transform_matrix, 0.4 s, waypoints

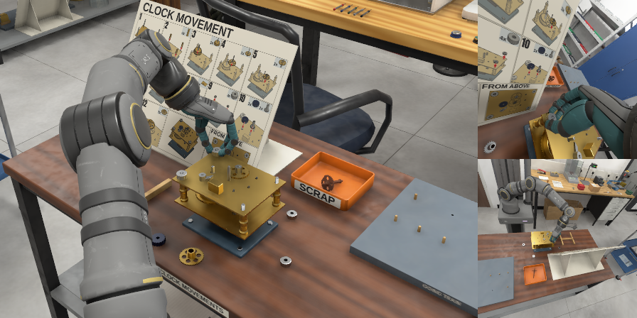R 505 289 119, 0 0 -100, 55 -83 0, 10, tips 13 27 104, 20 50 105, 5 49 105. Base. Camera -143 -296 702, 63 52 -57, 63 -78 -1
matrix: 0.833 0.554 0.000 0.505 0.554 -0.833 -0.004 0.289 -0.002 0.003 -1.000 0.119; gripper: 0.010; thumb: 0.013 0.027 0.104; index: 0.020 0.050 0.105; middle: 0.005 0.049 0.105
base: 0.000 0.000 0.000

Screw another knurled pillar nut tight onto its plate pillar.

matrix: 0.910 0.414 0.000 0.505 0.414 -0.910 -0.008 0.288 -0.003 0.007 -1.000 0.119; thumb: 0.013 0.026 0.104; index: 0.020 0.051 0.105; middle: 0.004 0.050 0.105
